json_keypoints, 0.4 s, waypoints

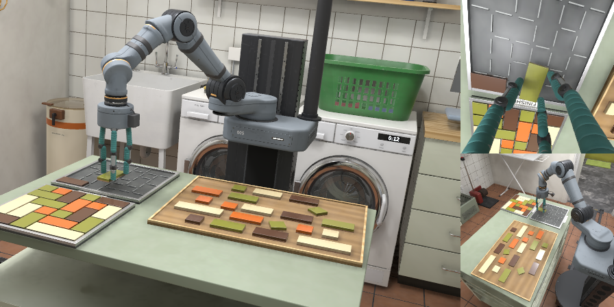R 547 -285 58, -1 1 -100, -82 57 1, 58. Camera 1891 456 573, -92 -27 -27, -31 95 9
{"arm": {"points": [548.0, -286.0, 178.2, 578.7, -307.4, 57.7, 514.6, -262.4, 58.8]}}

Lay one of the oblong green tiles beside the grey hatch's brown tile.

{"arm": {"points": [558.4, -323.5, 164.1, 587.2, -341.1, 43.9, 527.9, -306.3, 44.2]}}
